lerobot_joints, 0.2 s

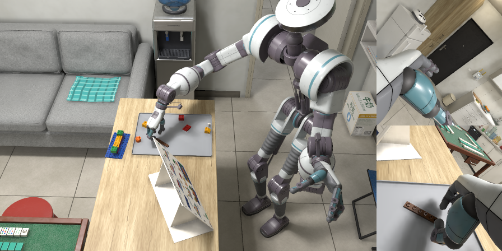R joints 20 48 -12 107 45 -58 3, 617 -372 35, 0 0 -100, 95 31 -1, 13, tips 24 34 133, 26 82 135, 9 55 93. L joints 31 17 35 138 -11 -78 94, 542 621 524, 96 21 -16, 22 -98 0, 119, tips 21 14 152, 30 -130 154, 6 -130 154. Torso joints 519. Base. Camera 1315 1076 1616, -39 -62 -68, -85 53 0
{"right_j1.pos": 19.9, "right_j2.pos": 47.6, "right_j3.pos": -12.4, "right_j4.pos": 107.0, "right_j5.pos": 45.0, "right_j6.pos": -58.4, "right_j7.pos": 3.3, "right_grip.pos": 11, "right_thumb_x.pos": 24.3, "right_thumb_y.pos": 34.4, "right_thumb_z.pos": 133.1, "right_index_x.pos": 26.0, "right_index_y.pos": 82.0, "right_index_z.pos": 134.8, "right_middle_x.pos": 8.9, "right_middle_y.pos": 54.6, "right_middle_z.pos": 93.3, "left_j1.pos": 31.4, "left_j2.pos": 17.0, "left_j3.pos": 35.3, "left_j4.pos": 138.2, "left_j5.pos": -10.9, "left_j6.pos": -78.2, "left_j7.pos": 93.5, "left_grip.pos": 100, "left_thumb_x.pos": 21.4, "left_thumb_y.pos": 13.6, "left_thumb_z.pos": 151.9, "left_index_x.pos": 29.9, "left_index_y.pos": -129.6, "left_index_z.pos": 153.6, "left_middle_x.pos": 5.8, "left_middle_y.pos": -130.1, "left_middle_z.pos": 154.5, "t1.pos": 518.8, "forward.pos": 0.0, "left.pos": 0.0, "turn_left.pos": 0.0}

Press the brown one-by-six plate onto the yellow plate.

{"right_j1.pos": 20.0, "right_j2.pos": 47.5, "right_j3.pos": -12.5, "right_j4.pos": 106.6, "right_j5.pos": 45.3, "right_j6.pos": -58.2, "right_j7.pos": 3.1, "right_grip.pos": 11, "right_thumb_x.pos": 24.2, "right_thumb_y.pos": 34.4, "right_thumb_z.pos": 133.1, "right_index_x.pos": 25.8, "right_index_y.pos": 82.6, "right_index_z.pos": 134.9, "right_middle_x.pos": 8.9, "right_middle_y.pos": 54.6, "right_middle_z.pos": 93.4, "left_j1.pos": 31.4, "left_j2.pos": 17.0, "left_j3.pos": 35.2, "left_j4.pos": 138.2, "left_j5.pos": -11.0, "left_j6.pos": -78.2, "left_j7.pos": 93.5, "left_grip.pos": 100, "left_thumb_x.pos": 21.4, "left_thumb_y.pos": 13.5, "left_thumb_z.pos": 151.9, "left_index_x.pos": 29.9, "left_index_y.pos": -129.5, "left_index_z.pos": 153.6, "left_middle_x.pos": 5.8, "left_middle_y.pos": -130.1, "left_middle_z.pos": 154.5, "t1.pos": 518.9, "forward.pos": -0.2, "left.pos": 0.0, "turn_left.pos": 0.0}
